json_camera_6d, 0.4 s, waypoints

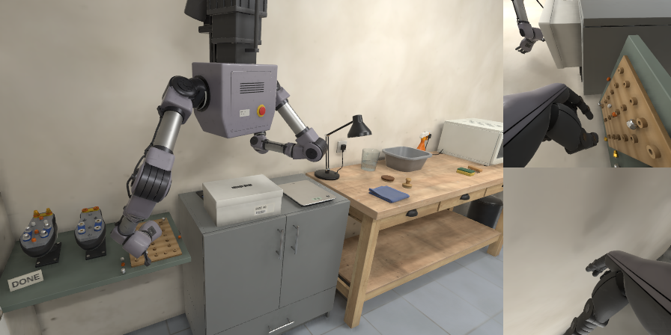R 63 -319 1600, 52 -81 27, -85 -51 12, 96, tips 15 -12 123, 26 105 124, 5 106 125, -16 106 122, -40 102 103. L -445 293 1214, -62 29 73, -60 42 -68, 13, tips 15 -27 125, 22 -66 126, 5 -43 74, -11 -40 66, -27 -37 59. Base. Camera 813, 3 -94 -34
{"right": {"position": [0.063, -0.319, 1.600], "rotation": [-0.043, 0.294, 0.955, -0.854, -0.507, 0.118], "gripper": 0.096, "thumb": [0.015, -0.012, 0.123], "index": [0.026, 0.105, 0.124], "middle": [0.005, 0.106, 0.125], "ring": [-0.016, 0.106, 0.122], "little": [-0.040, 0.102, 0.103]}, "left": {"position": [-0.445, 0.293, 1.214], "rotation": [0.503, 0.860, 0.088, -0.603, 0.422, -0.677], "gripper": 0.013, "thumb": [0.015, -0.027, 0.125], "index": [0.022, -0.066, 0.126], "middle": [0.005, -0.043, 0.074], "ring": [-0.011, -0.040, 0.066], "little": [-0.027, -0.037, 0.059]}, "base": [0.000, 0.000, 0.000]}

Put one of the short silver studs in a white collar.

{"right": {"position": [0.063, -0.319, 1.600], "rotation": [-0.043, 0.294, 0.955, -0.854, -0.507, 0.118], "gripper": 0.096, "thumb": [0.015, -0.012, 0.123], "index": [0.026, 0.105, 0.124], "middle": [0.005, 0.106, 0.125], "ring": [-0.016, 0.106, 0.122], "little": [-0.040, 0.102, 0.103]}, "left": {"position": [-0.457, 0.368, 1.254], "rotation": [0.495, 0.860, 0.128, -0.571, 0.432, -0.698], "gripper": 0.013, "thumb": [0.016, -0.027, 0.124], "index": [0.022, -0.066, 0.126], "middle": [0.005, -0.044, 0.074], "ring": [-0.011, -0.040, 0.066], "little": [-0.027, -0.037, 0.059]}, "base": [0.000, 0.000, 0.000]}
